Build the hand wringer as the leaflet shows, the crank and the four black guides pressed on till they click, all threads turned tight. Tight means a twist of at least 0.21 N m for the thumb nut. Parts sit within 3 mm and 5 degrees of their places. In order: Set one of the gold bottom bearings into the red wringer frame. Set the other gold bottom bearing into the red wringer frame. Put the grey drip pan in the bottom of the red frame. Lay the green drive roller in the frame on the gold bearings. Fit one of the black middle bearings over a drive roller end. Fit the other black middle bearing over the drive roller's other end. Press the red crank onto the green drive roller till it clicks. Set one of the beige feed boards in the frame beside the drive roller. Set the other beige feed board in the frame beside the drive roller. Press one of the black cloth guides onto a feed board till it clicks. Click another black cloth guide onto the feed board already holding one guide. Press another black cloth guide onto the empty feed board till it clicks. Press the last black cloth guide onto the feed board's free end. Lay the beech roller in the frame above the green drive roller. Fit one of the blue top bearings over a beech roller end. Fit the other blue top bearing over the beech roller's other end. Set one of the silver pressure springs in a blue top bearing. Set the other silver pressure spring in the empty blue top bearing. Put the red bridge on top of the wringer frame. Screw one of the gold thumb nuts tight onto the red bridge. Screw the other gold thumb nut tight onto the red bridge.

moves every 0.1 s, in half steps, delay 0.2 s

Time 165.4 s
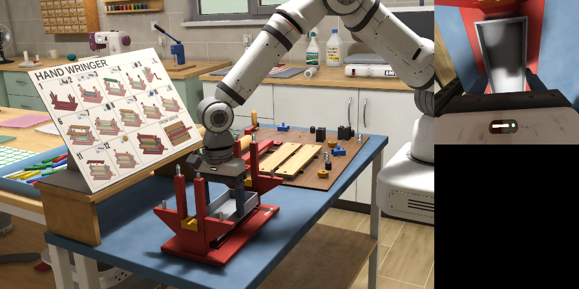C517 R495621500504600499414503551079e562501519

R501506502
R500506500
R495502496
R491502497501500502500
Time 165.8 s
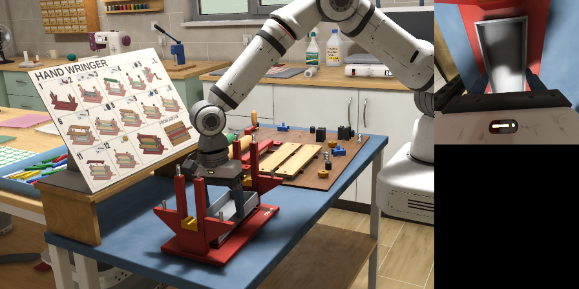C517 R495622500510600500414508550079e559505519

R493502497502500506500
R499506498503500512500
R501506497500500512500
R501506497498500508500
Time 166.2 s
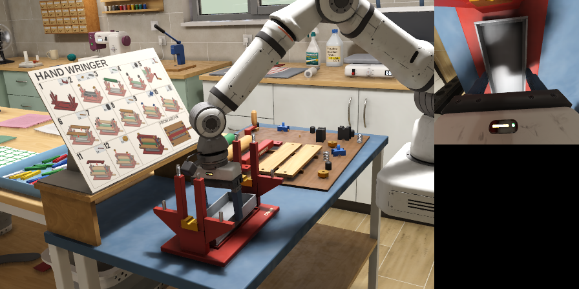C517 R494623500507600501414506551079e559505518

R502506499496500505500
R502504499498500504500
hold
hold
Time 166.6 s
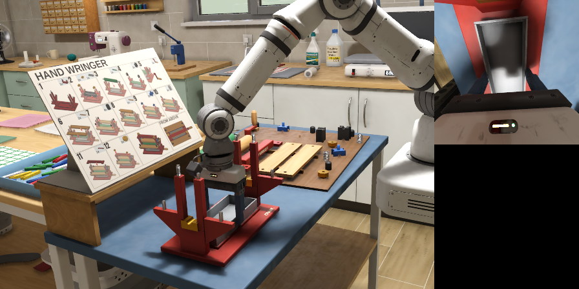C517 R494625500501600500414501551079e561503518

R500500500500500500510
hold
hold
hold
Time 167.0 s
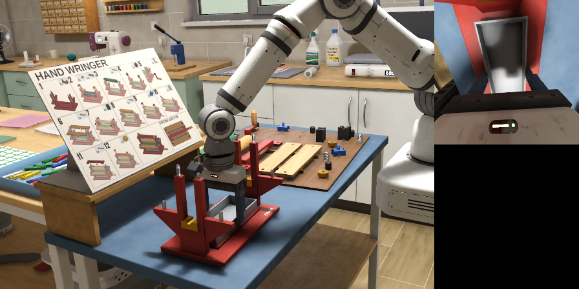C517 R494625500500600500414500551085e561503518

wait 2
R500472500
R500440500500500500468
R501402504
R503382512
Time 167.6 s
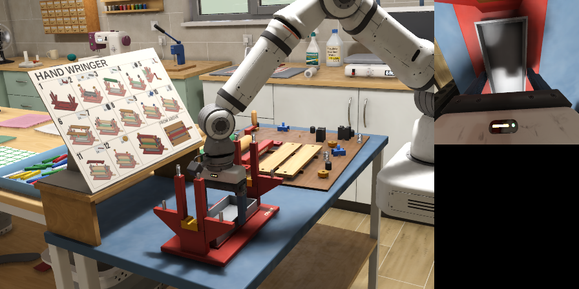C517 R494623500501600500414501551089e561502519

R501372531
R501374552
R499392579
R500412603
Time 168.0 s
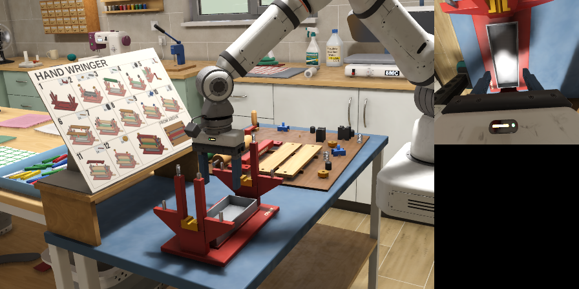C517 R494601502500600500414500551066e571492522

R499438623
R498458633
R499476637
R498486640502498499500
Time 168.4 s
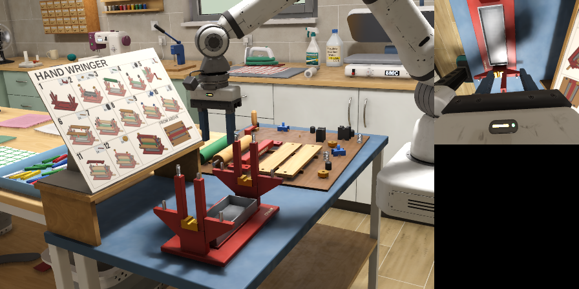C517 R493582522500600499414500551057e578485532

R498494640
R498500640
R500506639
R498510640501500502500
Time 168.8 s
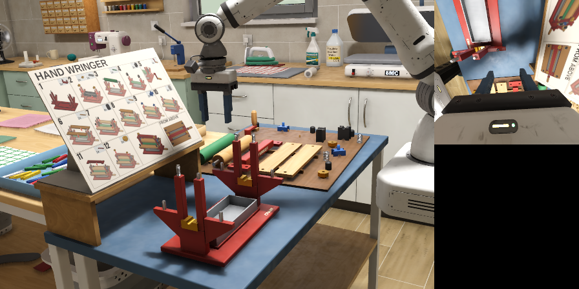C517 R493578550501600499413501550057e579484544

R498516640
R498520640
R500526639
R500532636
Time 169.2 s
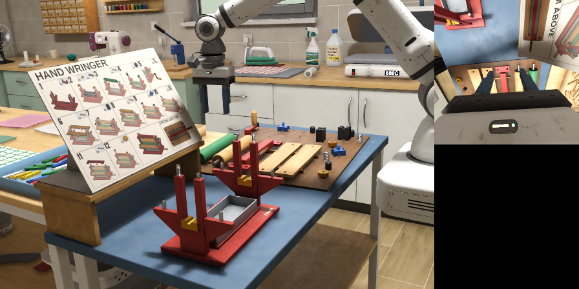C517 R492580579500600499413501550057e576488556

R499538634
R498544633
R498554628
R498568618
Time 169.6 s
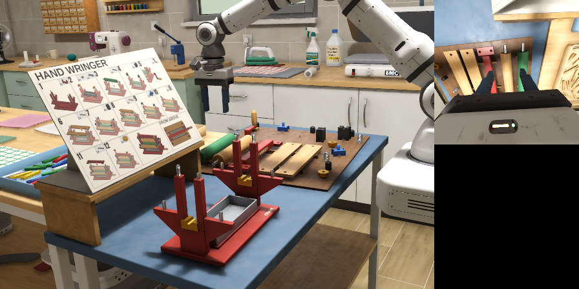C517 R492587607500600499413501550057e571496570

R499586597502498499500
R498596570
R498586537
R499566513
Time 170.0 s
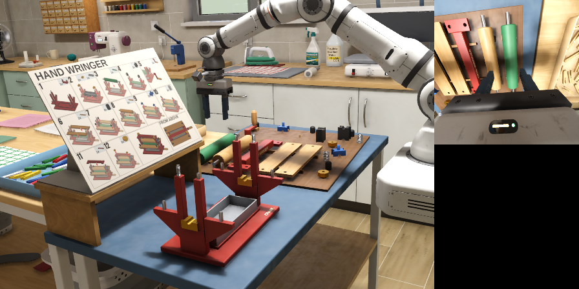C517 R492600631501600499413501549057e566511584

R501534502
hold
R500500500
hold
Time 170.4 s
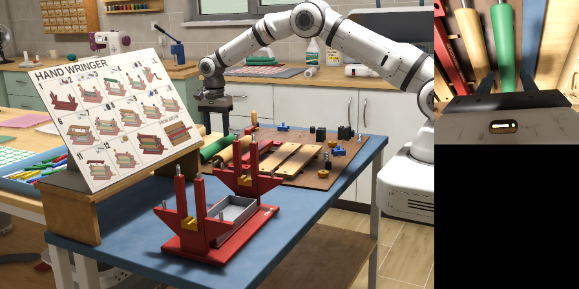C517 R491615636501600500413501549057e562519588

R499502498
R497512495
R496528491499500503500
R496542491
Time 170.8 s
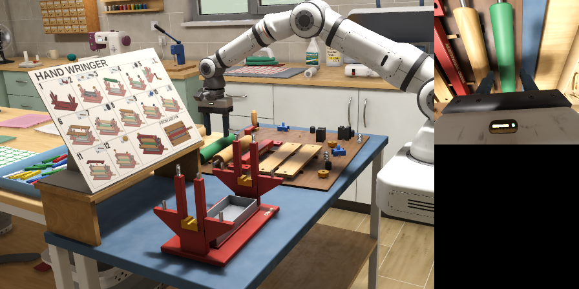C517 R491615636501600500413501549057e562519588

R498548494
R501544497
R500532500
R500516500
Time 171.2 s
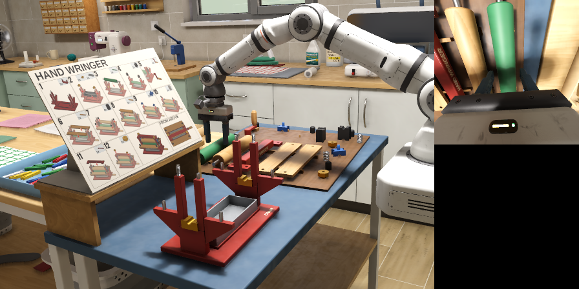C517 R491622635500600500413500549057e561522589

hold
hold
R500498500500500500460
R500498500500500500460
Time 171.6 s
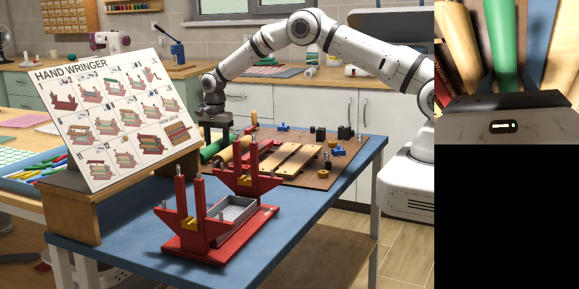C517 R491627635500600500413500549057e560524589

R500500500500500500460
R502500499500500500460
R500500500500500500460
R500500500500500500490
R500500500500500500490
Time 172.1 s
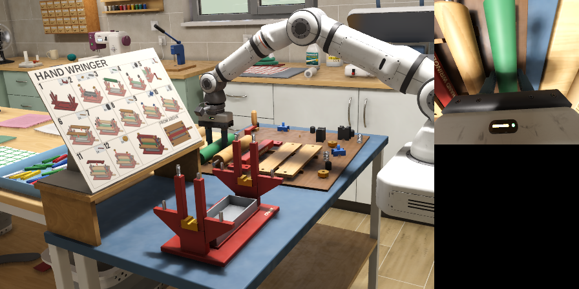C517 R491627635500600500413500549045e560524589

R500500500500500500490
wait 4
R500474500
R501444497
R501408494
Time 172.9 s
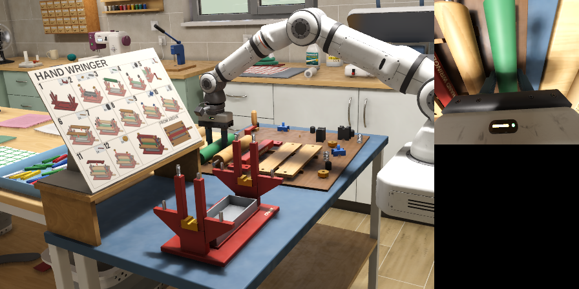C517 R491627635500600499413500549045e560524589

R505384490
R510370482
R518366469
R528372451
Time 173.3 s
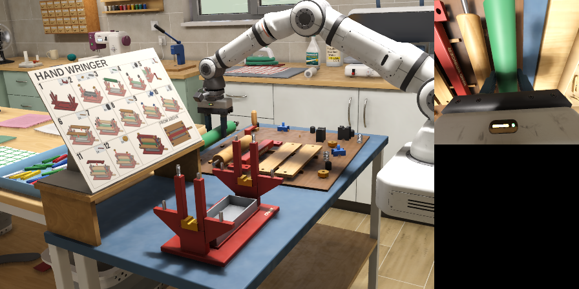C517 R491612634500600500413500549045e563516587

R534380439
R543392424
R547404412
R554416400
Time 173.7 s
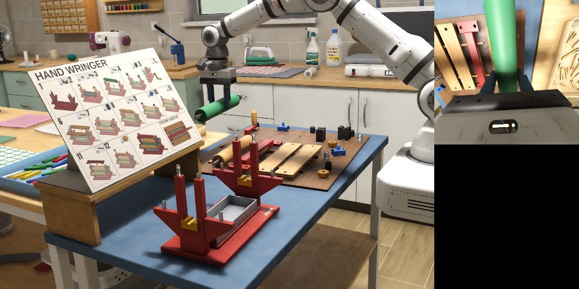C517 R496587625500600500413500549045e572500578

R556426396
R559432392498502501500
R558434391
R559434390
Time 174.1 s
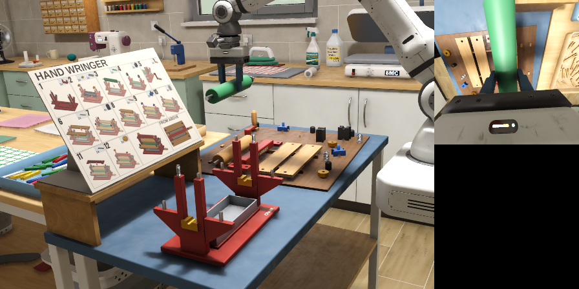C517 R506569606500600500413500549045e586484565

R559434392
R559434392
R559434392
R558434391
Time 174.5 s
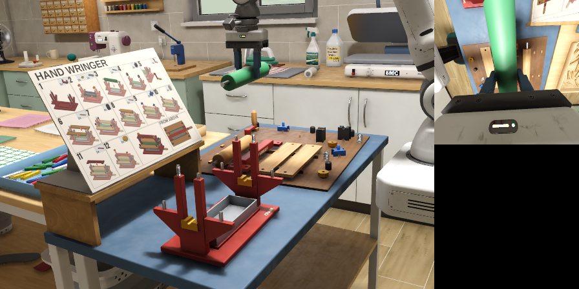C517 R518556584499600500413499550045e603473552

R556434392
R548434387
R537436385
R515440380
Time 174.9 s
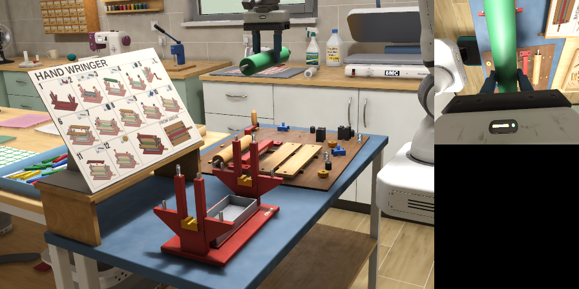C517 R530543562499600500413499550045e620468542

R490446380
R458454381
R431466387
R408478400
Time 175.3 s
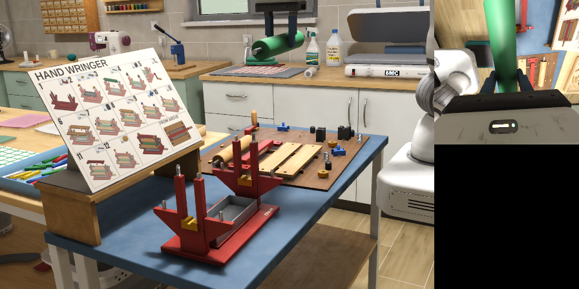C517 R534531539499600500413499550045e628467539

R396492410500502500500
R391512418
R393534424498500501500
R407566434
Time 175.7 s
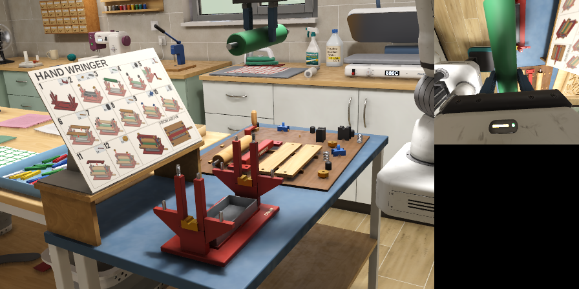C517 R518527518500600500414500550045e610470535

R424594449
R448616465
R469628478
R486634490
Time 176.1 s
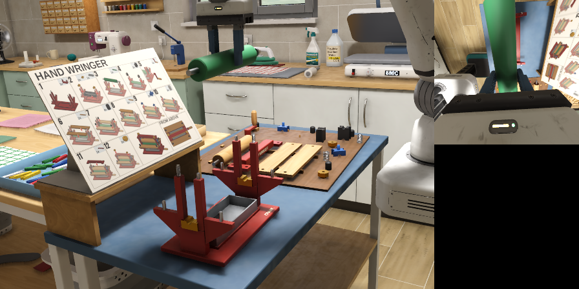C517 R499539504500600500414500550045e590478528

R493634497
R497632499
R498626501
R500614500
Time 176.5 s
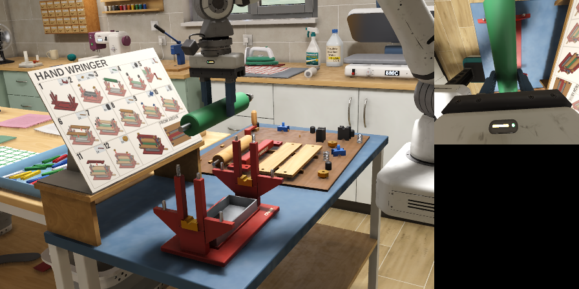C517 R495566501499600500414500550045e583483525

R500602500
R500592500
R500586500
R500572500
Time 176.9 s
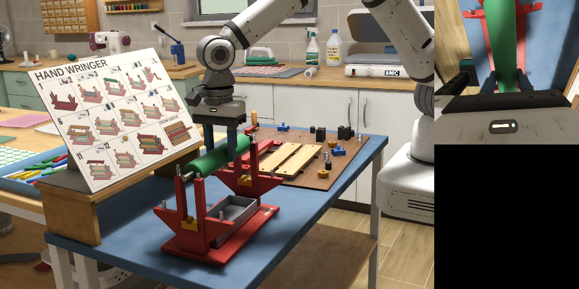C517 R495591501499600500414500550045e576488523

R502556499
R502530499
hold
hold
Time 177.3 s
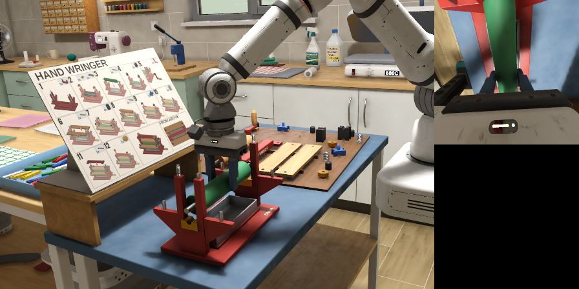C517 R495607501500600500414500550045e569494521

R500496500
R500496500502500499500
R500500500505500497500
R501504502507500496500
R503508501
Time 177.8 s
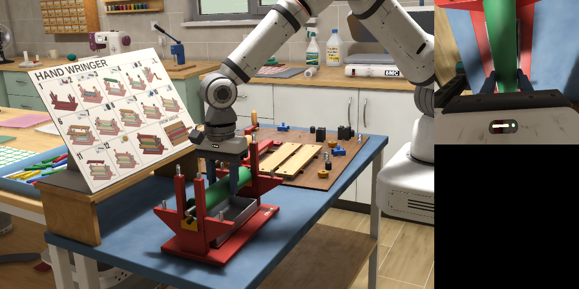C517 R495608501499600499414500550045e569494521

R502510499
R502506499
R500504500500500500500
R500506500
